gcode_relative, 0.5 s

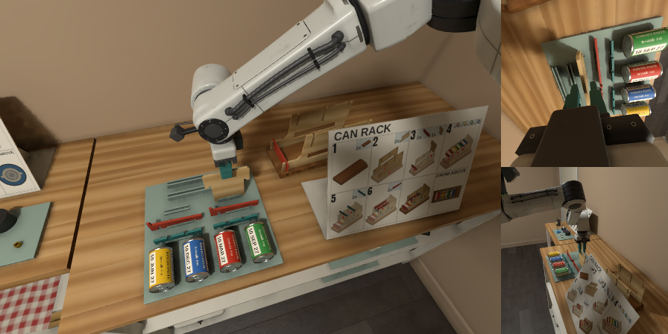R 852 70 152, 0 0 -100, -98 18 0, 22. Base. Camera 510 163 605, 56 -27 -79, -43 -90 0

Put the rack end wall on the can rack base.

G91 G1 X0.3 Y0.2 Z-17.1
